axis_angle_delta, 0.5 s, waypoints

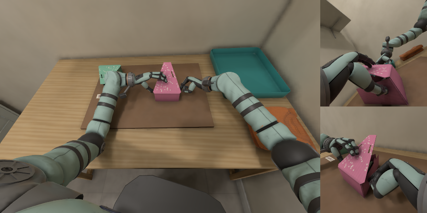R 564 70 53, -40 65 -64, 85 53 0, 0, tips 18 37 68, 14 40 105, 5 37 62. L 545 161 82, 11 -77 -63, -36 56 -75, 67, tips 12 1 104, 17 -78 105, 3 -79 105. Camera 152 24 525, 53 19 -82, 28 -96 -5

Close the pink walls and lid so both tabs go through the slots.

right position: 0.0 0.0 0.0; thumb: 0.0 0.0 0.0; index: 0.0 0.0 0.0; middle: 0.0 0.0 0.0
left position: 0.8 0.1 -0.5; rotation: -0.03 1.00 0.09 15.7; gripper: 6.4; thumb: 0.0 -0.2 0.0; index: 0.0 0.0 0.0; middle: 0.0 0.0 0.1
